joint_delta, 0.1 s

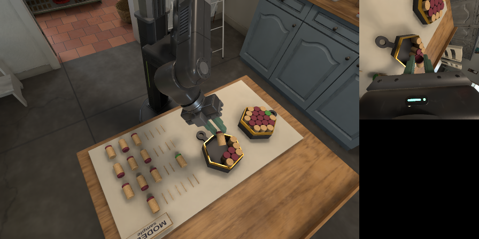R joints 51 40 78 49 58 -13, 486 -373 135, 63 24 -74, 65 35 67, 22. Torso joints 472. Base. Camera 565 -695 632, -32 45 -83, 77 63 4

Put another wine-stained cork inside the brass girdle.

R501500501509508725478
